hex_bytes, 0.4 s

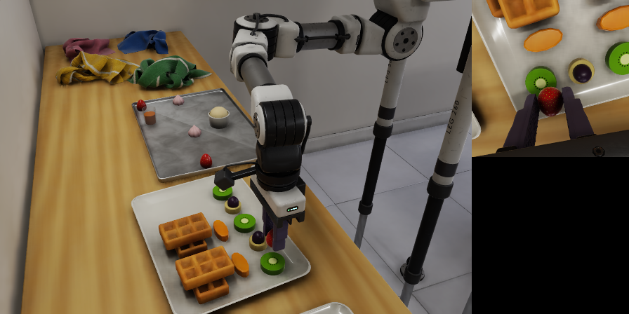R 57 517 537, -1 100 1, -35 -1 94, 28. Base. Camera 583, -1 55 84, 100 2 0

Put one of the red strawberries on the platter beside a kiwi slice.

82479288F800800800BEF800800800
